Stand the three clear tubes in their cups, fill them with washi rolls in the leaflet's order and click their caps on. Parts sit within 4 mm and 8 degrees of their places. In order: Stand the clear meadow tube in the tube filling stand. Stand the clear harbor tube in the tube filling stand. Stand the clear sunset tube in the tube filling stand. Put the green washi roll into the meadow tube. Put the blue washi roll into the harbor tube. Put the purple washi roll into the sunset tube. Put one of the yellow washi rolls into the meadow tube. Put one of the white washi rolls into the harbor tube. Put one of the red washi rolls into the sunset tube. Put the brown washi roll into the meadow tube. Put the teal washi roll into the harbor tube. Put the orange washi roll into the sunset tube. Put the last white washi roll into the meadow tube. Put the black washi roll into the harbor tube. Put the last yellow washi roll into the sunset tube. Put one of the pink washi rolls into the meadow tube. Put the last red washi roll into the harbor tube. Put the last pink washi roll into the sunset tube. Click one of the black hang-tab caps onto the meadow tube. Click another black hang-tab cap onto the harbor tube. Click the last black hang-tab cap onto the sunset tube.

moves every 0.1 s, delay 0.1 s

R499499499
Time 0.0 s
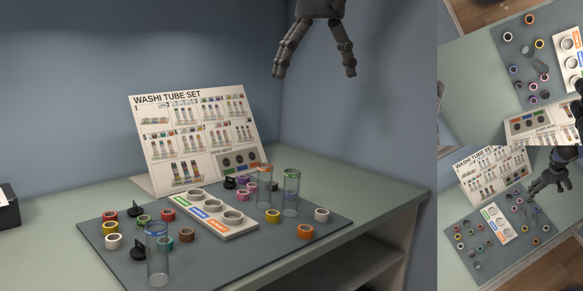C517 R559519472500600500402500479152t500408677i515590678m485590678e653376475

B499503501
B496510505
R498499497 B493520510
B489531515
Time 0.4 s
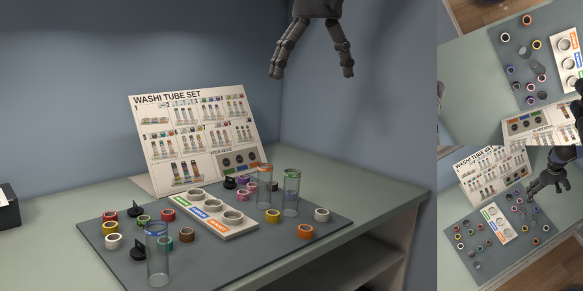C517 R556519470500600500402500478152t500408677i515590678m485590678e650376474

B485540519
B482548524
B480554527
B478558529
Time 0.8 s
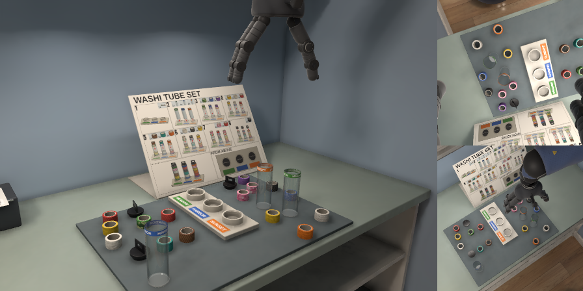C517 R525519449500600500404500471152t500408677i515590678m485590678e617376461

B477561530
B476564531
R500499499 B476563531
B477560531
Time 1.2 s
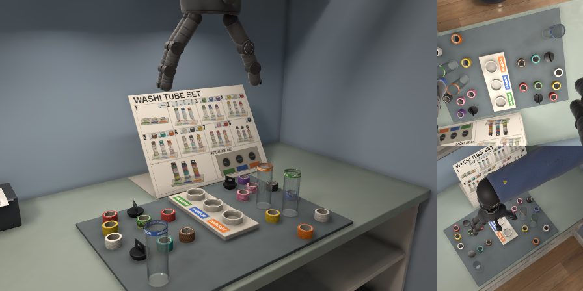C517 R491519422500600500407500463152t500408677i515590678m485590678e582376442

B479557529
B482551525
B484543521
B487534517
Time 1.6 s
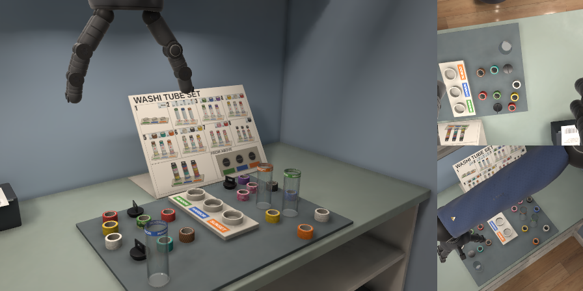C517 R463519397501600500410501456152t500408677i515590678m485590678e554376424

B491525512
B495515507
hold
hold
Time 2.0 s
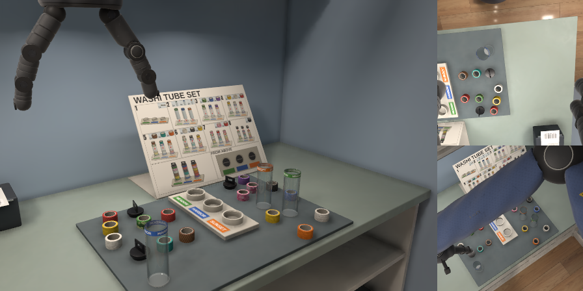C517 R455519388501600500412501453152t500408677i515590678m485590678e545376418

hold
hold
hold
hold
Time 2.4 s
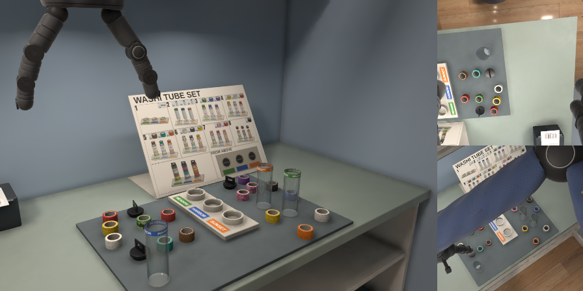C517 R456519389500600500412500453152t500408677i515590678m485590678e545376418

hold
hold
hold
R500500499
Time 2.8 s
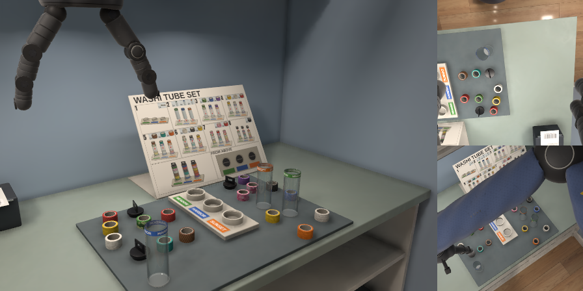C517 R456519389500600500412500453152t500408677i515590678m485590678e545376418

R500505498e499508500
R500513498e499516500
R500520498e499524501
R499525499e498527502
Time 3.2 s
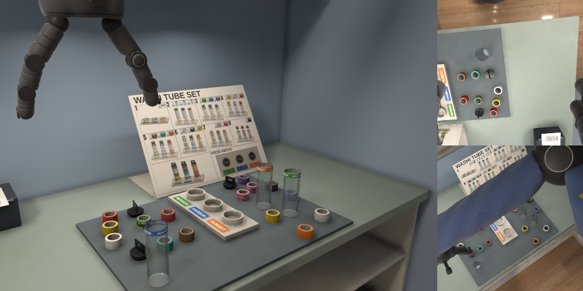C517 R456525389500600500412500453152t500408677i515590678m485590678e545381418

R499523499e498525501
R500520498e499523501
R500518498e500522501
R500517498e500521500
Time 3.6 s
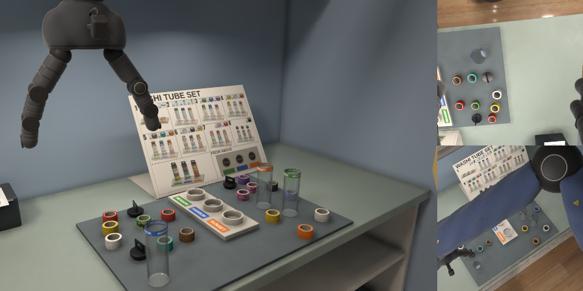C517 R456534389500600500412500453152t500408677i515590678m485590678e544389418

R500519499e499523500
R500520499e499524501
R499517499e500521500
R499510498e501515499
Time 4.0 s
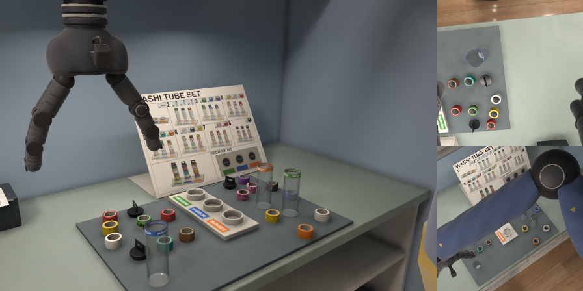C517 R456542389500600500412500453152t500408677i515590678m485590678e544398418

R500503498
hold
hold
hold
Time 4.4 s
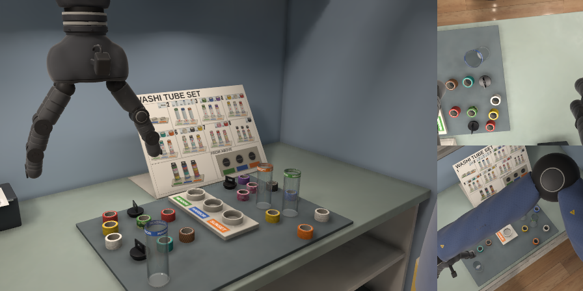C517 R456544389500600500411500453152t500408677i515590678m485590678e545401418

hold
R507500504t500507500i500494500m500494500
R517500511t500512500i500488500m500488500
R528501520t500511500i500489500m500489500
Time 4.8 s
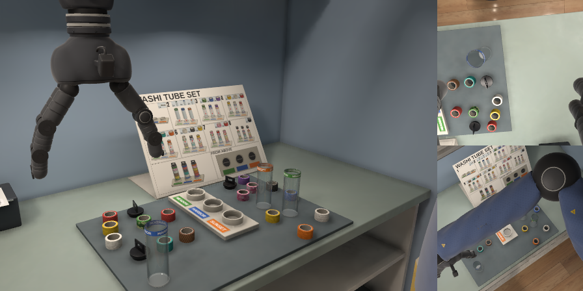C517 R458544390500600500412500453151t500413677i515586679m485586679e546401419

R536502526t500509499i500490499m500490499e532498518
R540504528t500507499i500489499m500489499e535498518
R541505529t500506500i500489500m500489500e535500517
R540507529t500506500i500488500m500488500e536502517
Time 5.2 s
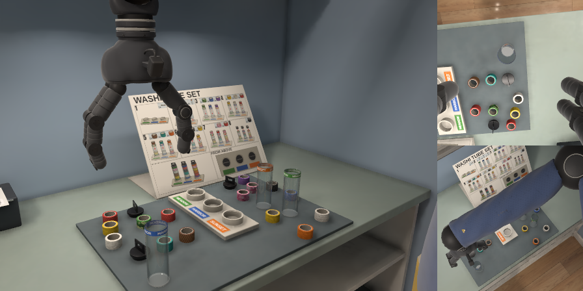C517 R475546404500600500412500453120t500426677i515569678m485569678e563399428

R539508528t500507500i500487500m500487500e536503516
R540509528t500508500i500488500m500488500e536504515
R541510528t500508500i500488500m500488500e536505514
R540510529t500509500i500488500m500488500e541515518
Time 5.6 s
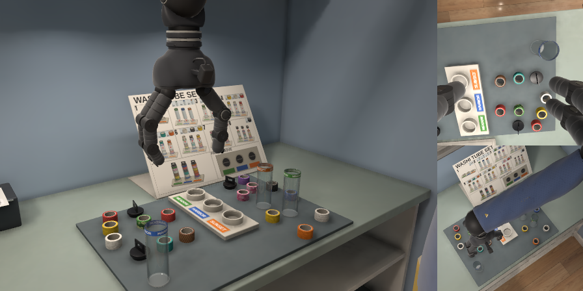C517 R492551418500600500412500453097t500435677i515554678m485554678e579400435

R539510528t500509500i500488500m500488500e545523520
R540511528t500509500i500488500m500488500
R539510528t500510500i500490500m500490500e543521514
R539511528t500510500i500495500m500495500e546525514
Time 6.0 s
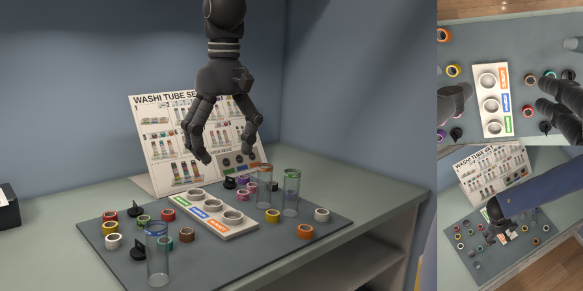C517 R509556431500600499412500453071t500446677i515540678m485540678e599408443

R539511528t500512500i500497500m500497500
R539511528t500512500i500498500m500498500e544523509
R540511529t500503499i500496499m500496499e547527508
R540511529t500511498i500489498m500489498e543520504
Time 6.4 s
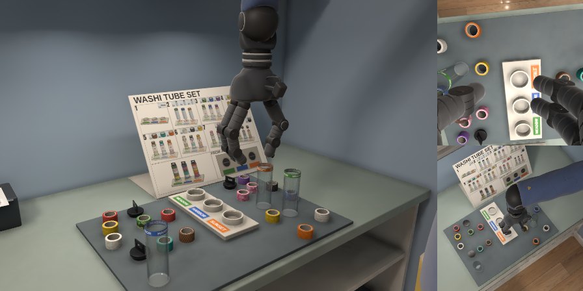C517 R524560443500600499412500453056t500459677i515537678m485537678e613415447

R539511528t500503500i500498500m500498500e540520502
R537510527t500513498i500494499m500494499e541526502
R536510525t500498501i500506501m500506501e537520500
R529508520i500505501m500505501e526509498
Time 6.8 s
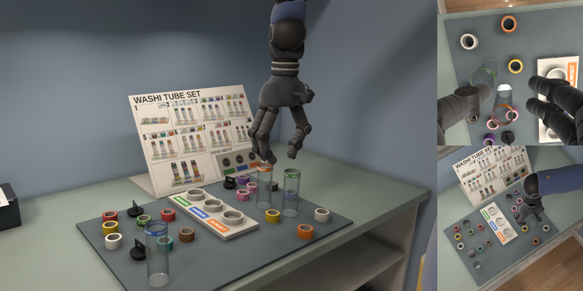C517 R541565456500600499412500453040t500468675i515531677m485531677e632425449

R519504513501500500500
R508501506
hold
hold
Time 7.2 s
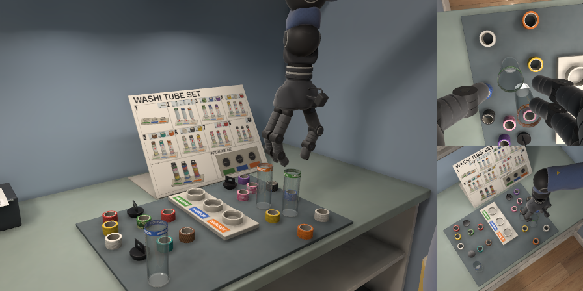C517 R548568462500600500412500453051t500462677i515536678m485536678e640427449

hold
hold
hold
R500497498
R499497497
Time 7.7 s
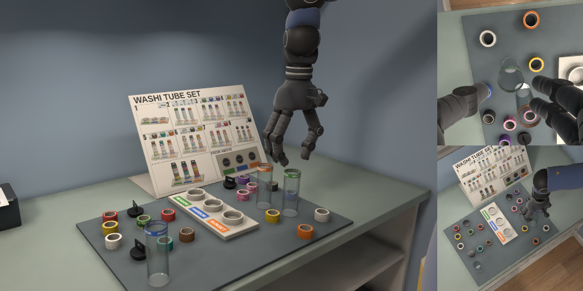C517 R548568462500600500412500453051t500462677i515536678m485536678e641427449

hold
hold
hold
R502503496t500505500i500495500m500495500
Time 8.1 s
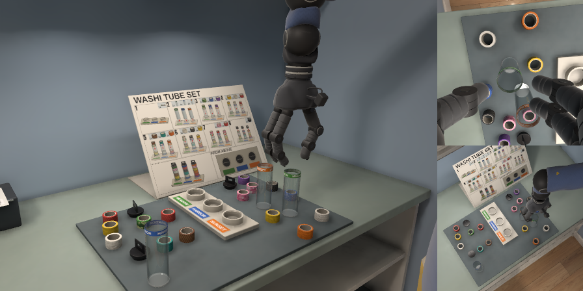C517 R548567462500600500412500453051t500462677i515536678m485536678e640427449

R504510493
R503517494t500505500i500495500m500495500
R501521497t500505500i500495500m500495500
R500519499t500505500i500495500m500495500
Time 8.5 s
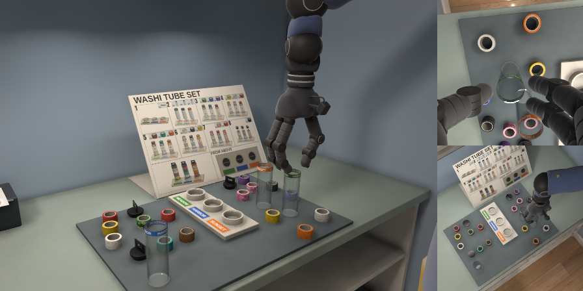C517 R549574460500600500412500453039t500468677i515530678m485530678e640431449

R499513499t500505500i500495500m500495500e496507502
R499505498t500505500i500495500m500495500e497502501
R499500498t500499500i500495500m500501500e498504501
Rt500499500i500499500m500501500
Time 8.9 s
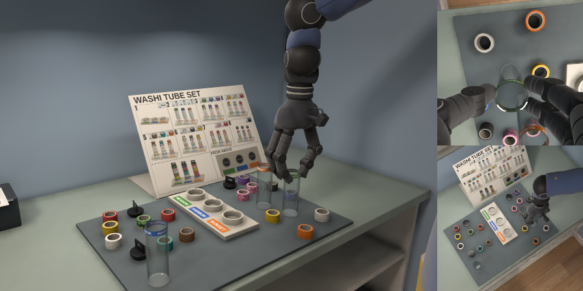C517 R549578460500600500412500453032t500471677i515525678m485527678e639433450

R500497498t500505499i500498499m500496499
R498489498t500510497i500496498m500493498
R495479498t500507498i500497499m500495499
R484471496t500507498i500496499m500494498
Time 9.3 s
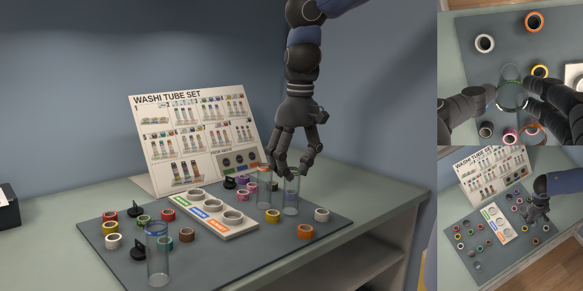C517 R548576460500600500412500453030t500473676i515524678m485527678e640432450

R473468493m500493498e480483500
R461474493t500507498e467487502
R453483496e459494503
R450493499e455503504
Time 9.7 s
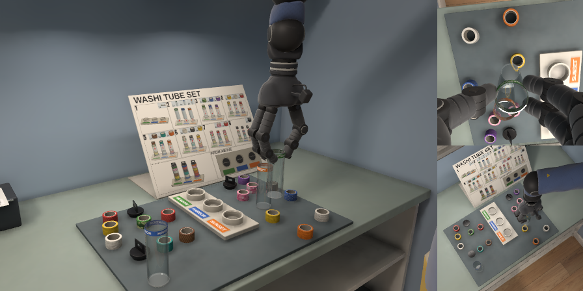C517 R535564458500600500412500453030t500473676i515524678m485527678e632426449

R450499502t500508498i500495499e453507503
R451503507e451508501
R452505512m500492498
R455506517t500509497i500494498
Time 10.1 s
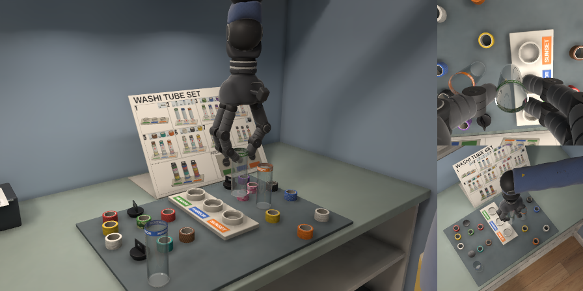C517 R511565460500600500411500453030t500473676i515524678m485527678e606428449

R457507522m500491498
R461507527
R466507528e461514495
R475505524e469510495
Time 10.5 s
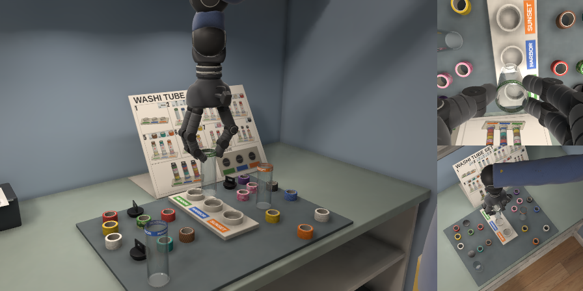C517 R496569469501600499411500454030t500473676i515524678m485527678e592432448

R484502517
R494500509
hold
hold
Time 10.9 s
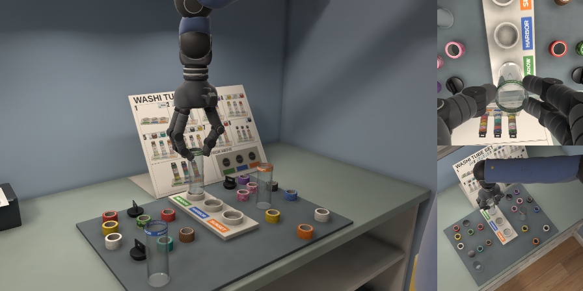C517 R490570476500600500412500453030t500473676i515524678m485527678e583435446

hold
hold
R499499500501500501500
R498499501502500503500
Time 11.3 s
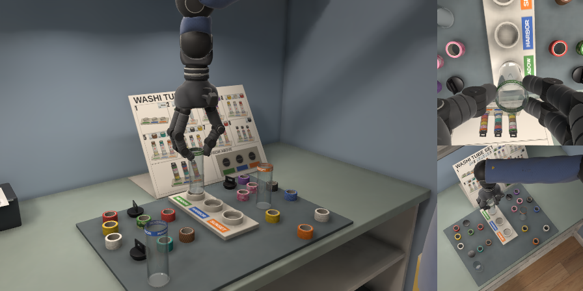C517 R490570476499600500412500453030t500473676i515524678m485527678e584435446

R499501500
R500503499
R500504499
R499504499
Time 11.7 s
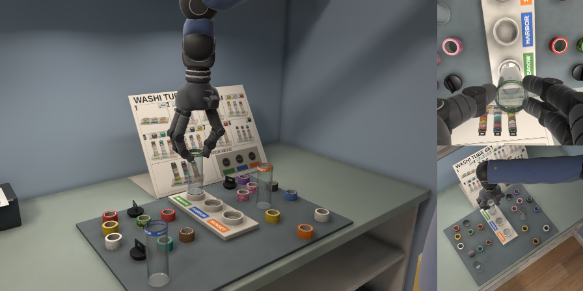C517 R490572477497600501412498453030t500473676i515524678m485527678e585436446

R499504498
R500504498
R500504499
R500504499
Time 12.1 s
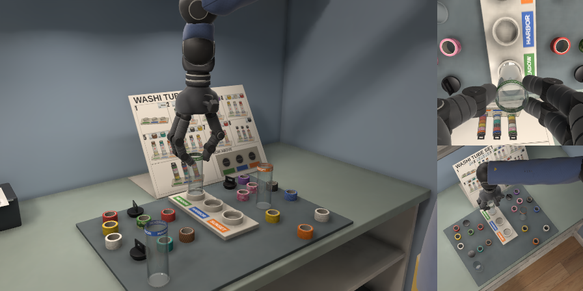C517 R490574477497600501412498453030t500473676i515524678m485527678e585437446

R499505498
R499505498
R500498499
R500498498
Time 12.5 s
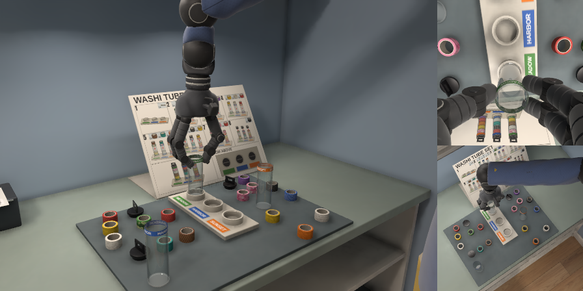C517 R490575477497600502412498453029t500473676i515524677m485527678e585439447

hold
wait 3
R499498498t500507498i500496499m500492498
Rt500503499i500498499m500497499
Rt500499500i500501500m500501500
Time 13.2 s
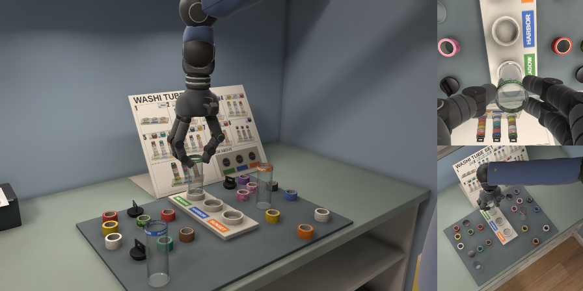C517 R489575477497600502412498453031t500472676i515525678m485527678e585439447

Rt500498500i500502500m500502500
Rt500497500i500503500m500503500
R500498499t500496500i500504500m500504500
Rt500491500i500510500m500508500
Rt500493500
hold
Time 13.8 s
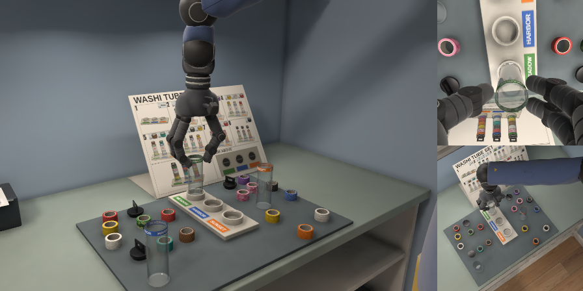C517 R489575477497600502412498453045t500465676i515532678m485534679e585438447

R501499492500499500500
R503499483500497500500t500499500
R504497471501494500500i500501500
R504495459501491499500
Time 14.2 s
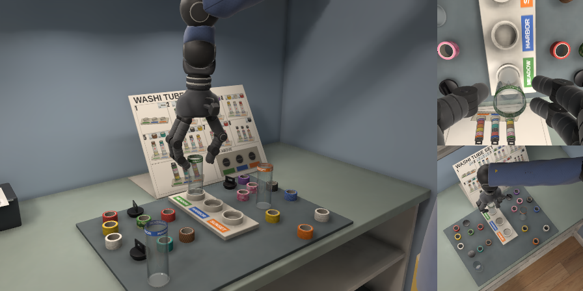C517 R491575472497600502413498451052t500462676i515536678m485537679e588437447

R502494451500489499500e501490499
R500494448499488499500
R497493448499487499500
R496493448499487499500
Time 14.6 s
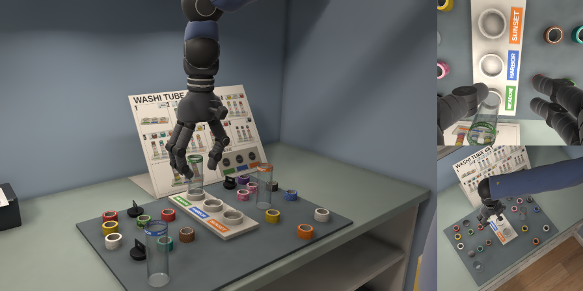C517 R492573452498600502422499437052t500462676i515536678m485537679e588433447

R494492448499487499500e487492496
R492492448500487499500e483492495
R490492448500487499500e482495495
R489493449499487499500e480495494
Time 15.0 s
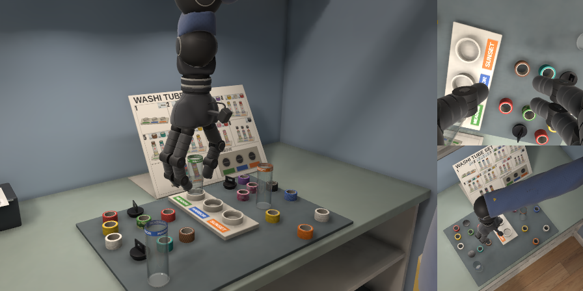C517 R491571433498600502435500424052t500462676i515536678m485537679e584429445

R488494450499487499500e475495492
R485494450499488499500e473495491
R482495452499488499500
R478496455499487499500
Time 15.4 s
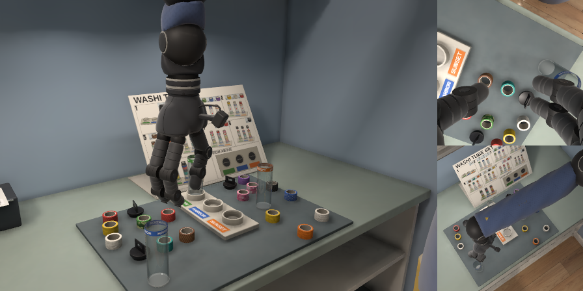C517 R486568411499600501450501413052t500462676i515536678m485537679e574426441

R478499466499488499500
R480503480499490500500
R486503491500493500500
hold
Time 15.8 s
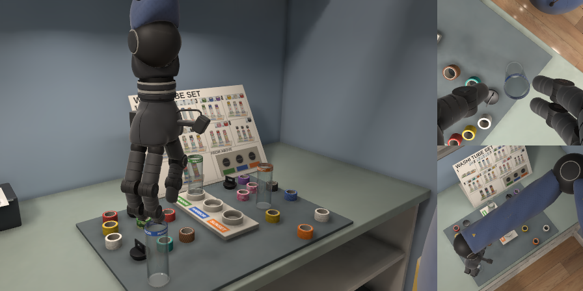C517 R477569396500600500467500406052t500462676i515536678m485537679e560427435

hold
R500499499
Rm500498499
R499507498t500505500i500496500m500494499
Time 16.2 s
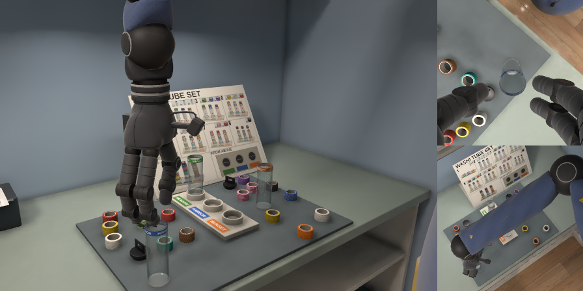C517 R476569396500600500469500405052t500462676i515536678m485537678e560427435

R500520497e496515501
R500527497i500496500e495518501
R500524497t500504500i500496500m500496500
R499514498t500504500i500496500m500496500
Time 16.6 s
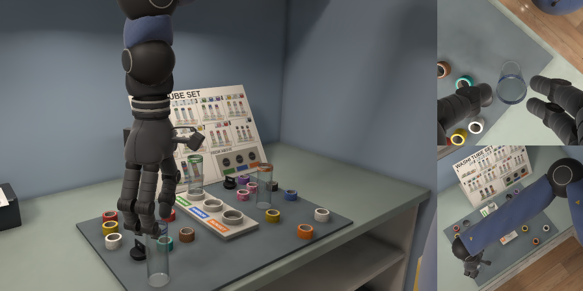C517 R476577395500600500469500405043t500467676i515532678m485531678e557433435

R500505498t500504500i500496500m500496500
Rt500504500i500496500m500496500
Rt500504500i500496500m500496500
Rt500504500i500496500m500496500
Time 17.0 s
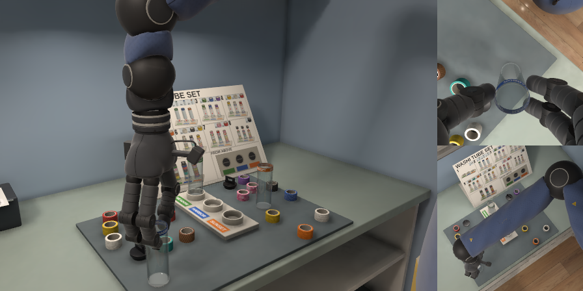C517 R476580395500600500469500405033t500472676i515528678m485527678e557435435

Rt500501500i500500501m500501500
R502496504t500504498i500498499m500498499
R505491511t500508497i500495498m500495498
R509485521500501500500t500509497i500493497m500493498
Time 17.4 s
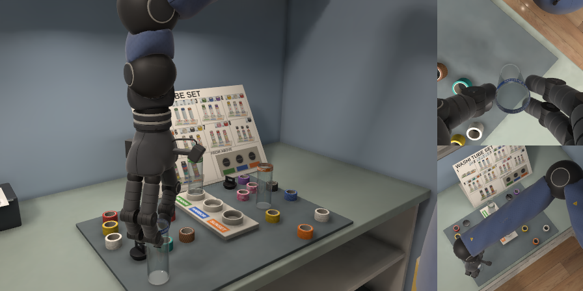C517 R477578398500600500468500405031t500473676i515527678m485526678e559433436

R513482531500502500500i500492498m500493498
R516482539500503500500e530486510
R517484543500503500500e529488509
R517487544500503500500e527493508
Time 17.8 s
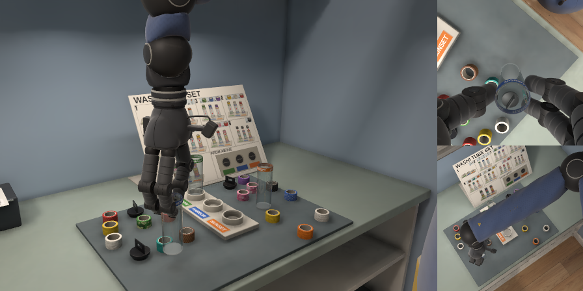C517 R483572414500600500465500406030t500473676i515527678m485525677e571427440

R517490544500503500500e528495508
R517493545500503500500e526496507
R518495545501503499500e523498506
R519498545501503499500e519501505
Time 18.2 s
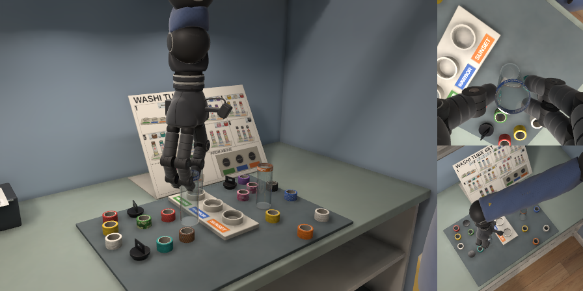C517 R491569434500600500461500408030t500473676i515527678m485525677e582425444

R518500544501503500500e518503505
R517502544500503500500e518505505
R517504542500503500500e514507504
R514505535501503500500e510507503
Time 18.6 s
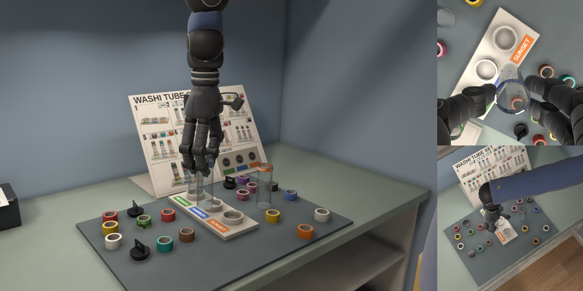C517 R498570454500600499457499410030t500473676i515527678m485525677e590426446

R510504524501503500500e505506502
R506503513e503507502
Re500505501
hold
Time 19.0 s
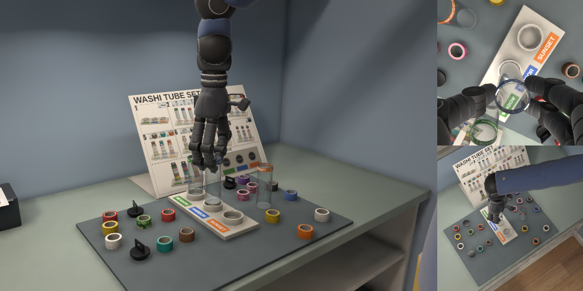C517 R501572462500600499454499411030t500473676i515527678m485525677e592427447

hold
R499498499
R499500500
R499502500498500500500
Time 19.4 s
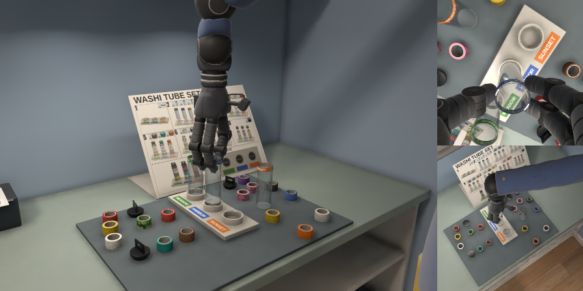C517 R500572462500600500454500411030t500473676i515527678m485525677e592428447

R499503500497500500500
R499504499
R499504498
R500504498
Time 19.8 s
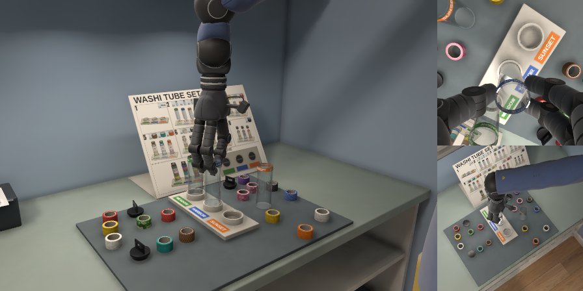C517 R500574462500600497454497411030t500473676i515527678m485525677e591430447

R500504499
R500505499e501513502
R499504498e501514502
R500504498e501515502
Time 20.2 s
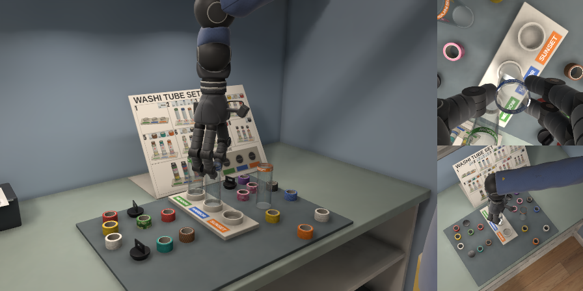C517 R500577462500600497454497411030t500473676i515527678m485525677e592432447

R499503499e502514502
R500498498e498501500
Re497496499
hold
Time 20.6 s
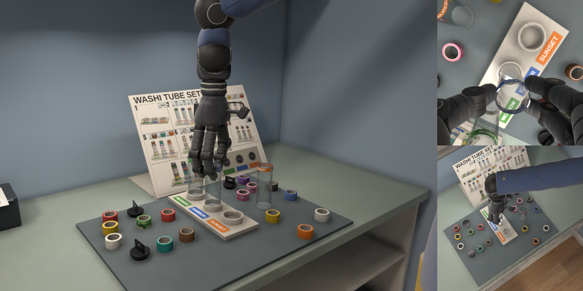C517 R500577462500600497455497411030t500474676i515527678m485525677e592434448

hold
hold
hold
R499498499t500505499i500496499m500496499
Rt500501500i500499500m500499500
